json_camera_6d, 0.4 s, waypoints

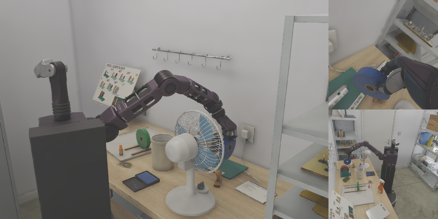R 302 132 1457, 4 88 47, 79 26 -56, 20, tips 13 22 105, 20 54 105, 5 54 105, -8 35 47, -18 35 43. Base. Camera 783, -1 -95 -31
{"arm": {"position": [0.302, 0.132, 1.457], "rotation": [0.615, -0.390, 0.685, 0.788, 0.264, -0.557], "gripper": 0.020, "thumb": [0.013, 0.022, 0.105], "index": [0.020, 0.054, 0.105], "middle": [0.005, 0.054, 0.105], "ring": [-0.008, 0.035, 0.047], "little": [-0.018, 0.035, 0.043]}, "base": [0.000, 0.000, 0.000]}

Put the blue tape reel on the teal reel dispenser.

{"arm": {"position": [0.321, 0.157, 1.512], "rotation": [0.688, -0.505, 0.522, 0.687, 0.219, -0.693], "gripper": 0.006, "thumb": [0.015, 0.040, 0.099], "index": [0.019, 0.047, 0.103], "middle": [0.004, 0.044, 0.101], "ring": [-0.008, 0.035, 0.047], "little": [-0.018, 0.035, 0.043]}, "base": [0.000, 0.000, 0.000]}
